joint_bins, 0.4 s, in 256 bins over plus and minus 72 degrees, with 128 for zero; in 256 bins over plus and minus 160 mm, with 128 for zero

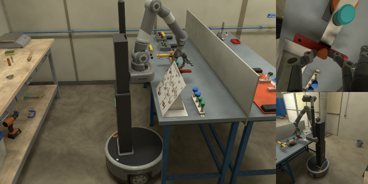R joints -13 10 5 131 -13 46 -12, 424 116 162, 0 0 -100, 95 32 0, 29, tips 0 -27 175, 30 121 160, 0 25 177, -30 122 160. Torso joints 808. Base. Camera -217 -1758 1078, 12 85 -51, 99 -15 -1

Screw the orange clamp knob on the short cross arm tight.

122 128 122 128 129 127 176 23 128 135 125 128 121 134 128 119 121 128 121 133 128 128 128 128
